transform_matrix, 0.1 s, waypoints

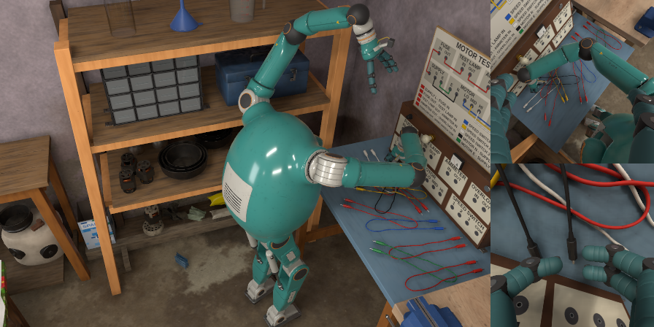R 577 -145 35, 15 12 -98, -32 95 7, 19, tips 0 -19 129, 12 18 130, -12 18 130. L 283 -175 612, 26 -45 -85, -93 -34 -11, 126, tips 0 75 145, 12 -74 147, -12 -74 147. Base. Camera -809 -997 1350, 41 63 -66, 84 -54 0
right matrix: -0.937 -0.316 0.147 0.577 -0.301 0.946 0.117 -0.145 -0.176 0.065 -0.982 0.035; gripper: 0.019; thumb: 0.000 -0.019 0.129; index: 0.012 0.018 0.130; middle: -0.012 0.018 0.130
left matrix: 0.238 -0.935 0.264 0.283 -0.824 -0.338 -0.455 -0.175 0.514 -0.109 -0.851 0.612; gripper: 0.126; thumb: 0.000 0.075 0.145; index: 0.012 -0.074 0.147; middle: -0.012 -0.074 0.147
base: 0.000 0.000 0.000

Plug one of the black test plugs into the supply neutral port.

right matrix: -0.939 -0.332 0.091 0.573 -0.323 0.941 0.104 -0.141 -0.120 0.068 -0.990 0.009; thumb: 0.000 -0.018 0.129
left matrix: 0.239 -0.935 0.263 0.284 -0.824 -0.338 -0.455 -0.174 0.514 -0.108 -0.851 0.612
